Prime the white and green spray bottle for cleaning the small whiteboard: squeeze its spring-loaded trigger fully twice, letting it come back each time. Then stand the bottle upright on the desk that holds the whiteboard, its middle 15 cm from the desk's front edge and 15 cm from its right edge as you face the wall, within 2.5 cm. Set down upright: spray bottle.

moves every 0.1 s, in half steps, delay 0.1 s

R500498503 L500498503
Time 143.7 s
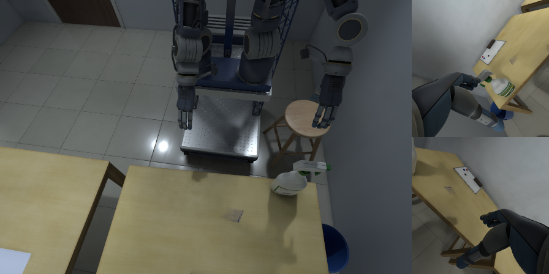C561 R480649355500600500486500401081t513490603i518589604m503590605r489590602e486545439 L576629344500600500514500599081t513510603i518411604m503411605r489410602e550545434

R500494503 L500494503
R499484502e500484500 L500484503e500484500
R500468500e502468497 L499468502e501468498
R499454502e499458502 L499456502e500458500
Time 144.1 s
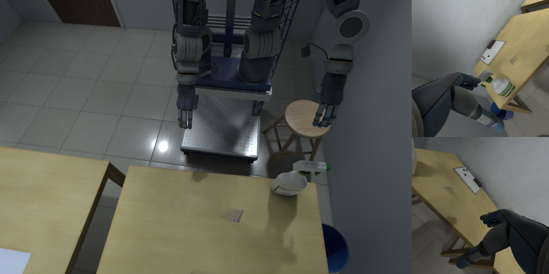C561 R480647355500600500486500401081t513490603i518589604m503590605r489590602e486544439 L576626344500600500514500599081t513510603i518411604m503411605r489410602e550544434

R500446503e496458512 L500448503e499458504
R500446503e496458512 L500446503e499460504
R500454503e496458505 L500454503e499460502
R499460504e498460499 L500460503e500460500
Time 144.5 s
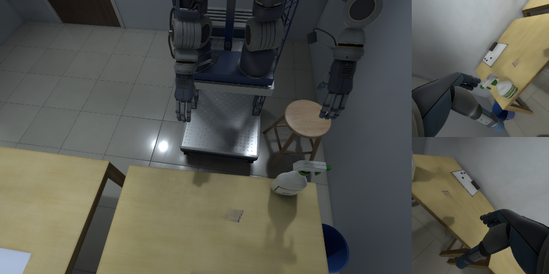C561 R480636355500600500486500401081t513490603i518589604m503590605r489590602e486535440 L576616344500600500514500599081t513510603i518411604m503411605r489410602e550535435

R499460504e501460498 L500460503e501460498
R500458503e500458500 L500458503e500458500
R499458502e501458498 L500458503e500458500
R499458502e501458498 L499458502e500458500
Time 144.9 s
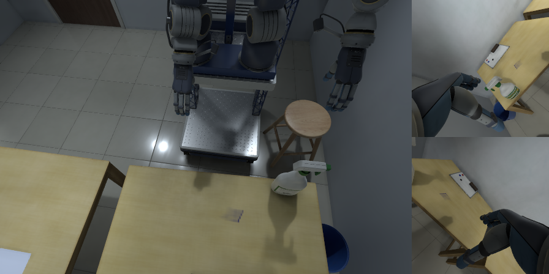C561 R481627355500600500486500401081t513490603i518589604m503590605r489590602e486526440 L576607344500600500514500599081t513510603i518411604m503411605r489410602e550526435

R500458503e500458500 L499460502e500458497
R500464503e502458494 L500466503e501458496
R500478503e504468488 L500478503e502466494
hold
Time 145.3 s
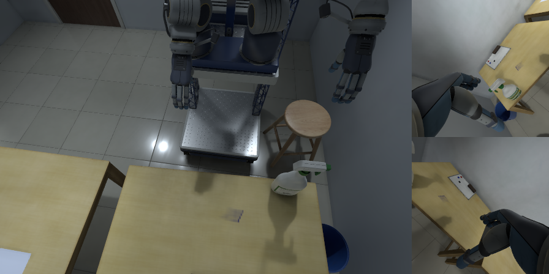C561 R480619355500600500486500401081t513490603i518589604m503590605r489590602e486517440 L576599344500600500514500599081t513510603i518411604m503411605r489410602e550517434

hold
hold
hold
hold
R502502497504502498500 L504504498503494502500t500496501i500505501m500505500r500505500
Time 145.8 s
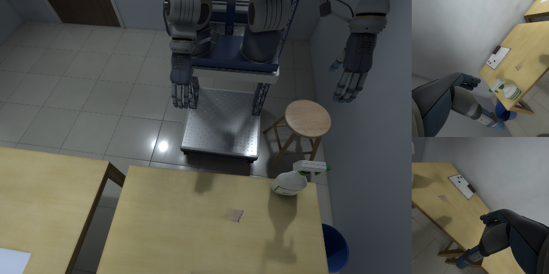C561 R480619355500600500486500401081t513490603i518589604m503590605r489590602e486515439 L576599344500600500514500599081t513510603i518411604m503411605r489410602e550515434

R509510492512504494500 L508516493508486503500
R519520479524508488500 L512538484515472507500t500496501m500505500r500505500
R526528467532510482500e400514414 L517556475519458508500t500495501i500502500m500500501
R531534461534512479500e385528397 L521568470516448505500t500491501i500504501m500501500
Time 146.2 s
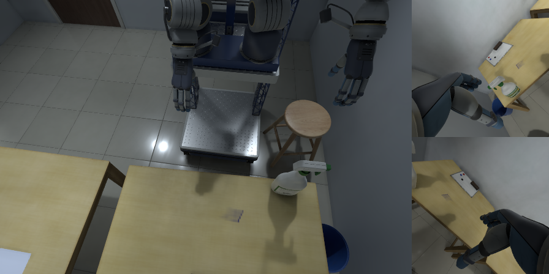C561 R483622353505599510483511402081t513490603i518589604m503590605r489590602e480516432 L577603342497600506503494600079t513507604i518416605m503415605r490415602e551515428

R532538462534512479500 L518570474508446503500t500499500i500501500m500501500
R538544461534510476500 L517568478500446500500i500499500
R539548460532510472500 L515568481492444497500
R542552459526510470500 L512568481485442493500
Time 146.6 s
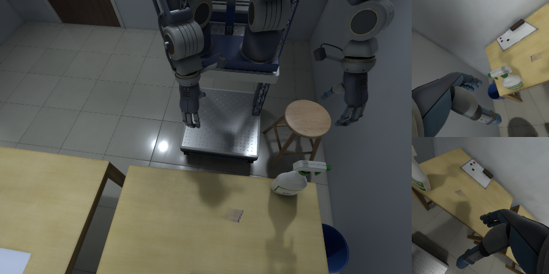C561 R491630345523591534479539410081t513490603i518589604m503590605r489590602e458524409 L581619336490599511465486593073t513503605i518418606m503416605r490416602e552517412

R545554459520510468500 L509568482477442490500
R548556458511508466500 L507566485471442488500
R549556460503506464500 L507564488465444486500
R551556461494506462500 L505560491460446486500
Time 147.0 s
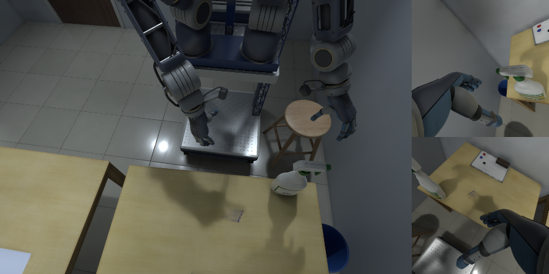C561 R501642335546576546485557419081t513490603i518589604m503590605r489590602e445541389 L583634331495600492429502570076t513504605i518416605m503416605r490416602e542523395

R551554464487506462500 L501560493457448487500
R549552470479506466500 L498556496453452489500
R547550473473508466500 L497554498448458492500
R547548476469508465500 L497550500442464496500
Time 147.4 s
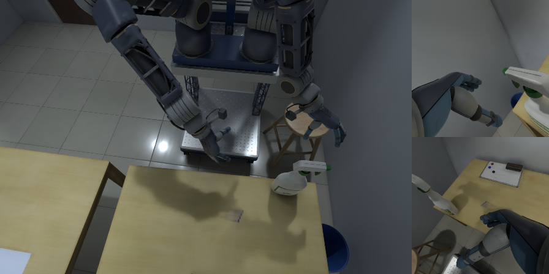C561 R513654327567564538497553415081t513490603i518589604m503590605r489590602e437559377 L584647328513592463409526533076t513504605i518416605m503416605r490416602e531537375

R543546478465508467500 L493546502442472500500
R540542481463508469500 L492540504441482504500
R542540482462508470500e485602473 L492532507440492512500
R542542482462510470500e495614474 L493526509441502517500
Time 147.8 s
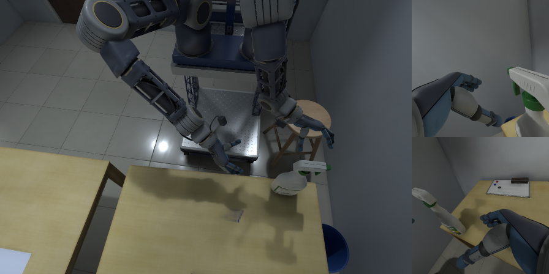C561 R523664321583552519503530405081t513490603i518589604m503590605r489590602e431579370 L583657327525569432406534500076t513504605i518416605m503416605r490416602e525558359

R543542480465512470500e499628479 L493520512444510520500
R543542480467514471500 L495514514446518524500
R543544480471514472500 L495508514448524525500
R542542482480514474500 L496504512454526523500
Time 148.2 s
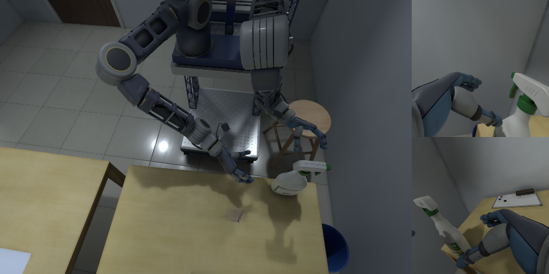C561 R532673316593536500498503400081t513490603i518589604m503590605r489590602e431606366 L581661328512538408402518495076t513504605i518416605m503416605r490416602e528577349

R539536482489512479500 L495502509464524520500
R531528486497508485500 L498500509472518516500e504554488
R521518489502506491500 L499498507480514512500e482548496
R512510494504504495500 L498498503487508507500e473530499
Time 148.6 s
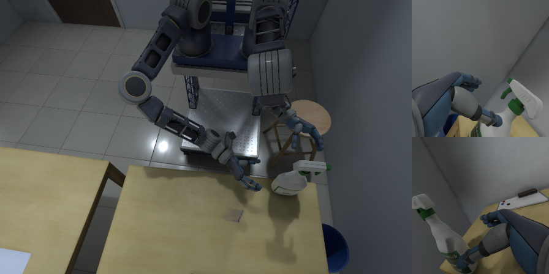C561 R541681312597520489490495401081t513490603i518589604m503590605r489590602e436628366 L580661330492511401400503509076t513504605i518416605m503416605r490416602e533592344

R507502498 L499498502495504504500
R503500500 Le490508503
hold
L500498503
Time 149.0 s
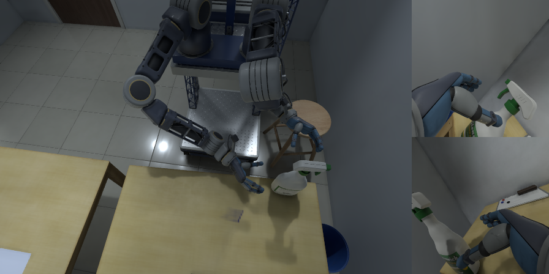C561 R543682310598518487488496401081t513490603i518589604m503590605r489590602e438630365 L579661330487505401401500513076t513504605i518416605m503416605r490416602e529596344

hold
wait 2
R500496503
L500496503
hold
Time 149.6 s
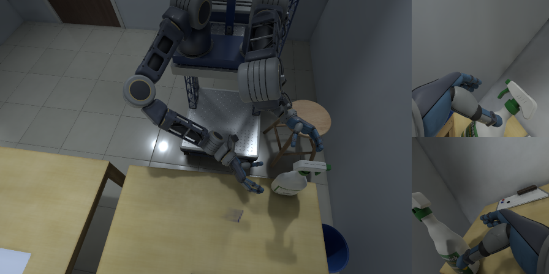C561 R542682310598518487488497401081t513490603i518589604m503590605r489590602e438630365 L579661330487505401401500513076t513504605i518416605m503416605r490416602e529596344

R500498503
hold
hold
R514502501t500503501i500498501m500499500r500496500 L499498494e488500503
R533508500t500513503i500493502m500496500 L499498484e478498506
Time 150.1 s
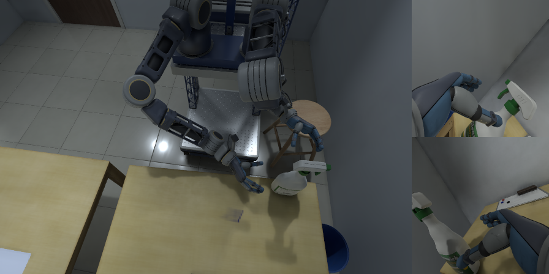C561 R543682310598518487488497401081t513490603i518589604m503590605r489590602e438630365 L579660330487506401401500513076t513504605i518416605m503416605r490416602e529596344

R557514499t500504501i500497501m500498500 L496500469e467498510
R574518497t500516503i500491503m500493501 L496498456e473486509
R581518494t500496499i500501500m500498500e582512473 L494498449
R578516495501500498500t500501499i500497500m500495500r500495500e585504472 L495500448498498499500
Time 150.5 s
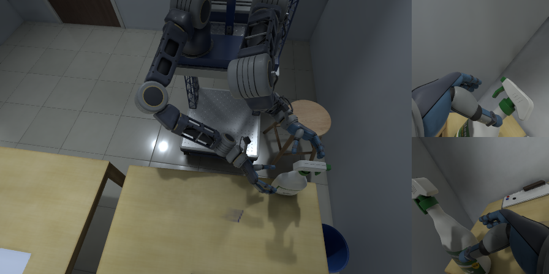C561 R556686310598518488488497401071t513500606i518582606m503585606r490586602e448634362 L579660323487505401401500513076t513504605i518416605m503416605r490416602e523595346

R568512494i500500499m500496500e573506481 L494500449
R554510496m500496500r500495500e562502485 L493500457
R535504497t500503499i500498499m500495499r500495500e547494488 L494498465
R521500499t500504500i500497500m500496500r500495500e532492492 L497500472t500499500i500502500r500503500
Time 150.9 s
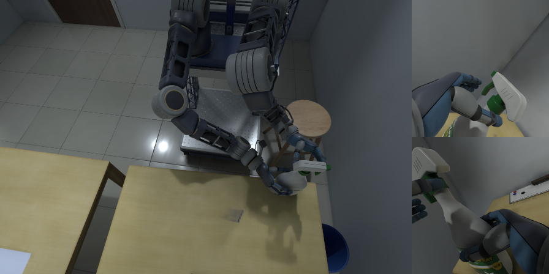C561 R569689308598517488488497401069t513499605i518581606m503580606r490581602e464635357 L577661312488505401401501512076t513504605i518416605m503416605r489416602e522591347

R510498500t500505500i500496500m500495500r500495500 L499500482t500494501i500503501m500502500
Rt500506500i500495500m500495500r500495500 L499500492t500498500i500503500m500503500
Rm500495500r500495500 L500498497t500492501i500503501
Rt500505500i500496500m500495500r500495500 Lt500486501i500507501m500504500r500504500
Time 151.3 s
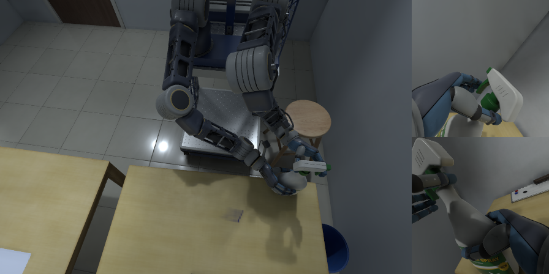C561 R571689308598517488488497401058t513505604i518576606m503574605r490575602e468633356 L577661308488505401401501512070t513502605i518419606m503418605r490418602e522590347

Rt499500500i500496500m500495500r500495500 Lt500482501i500508501m500504500
Rt500499500i500496500m500495500r500495500 Lt500487500i500505500m500502500
Ri500496500m500501500r499500500 Lt499507499i500493499m500505500r500505500
Ri500496500m500501500r500501500 Lm500512500r500512500
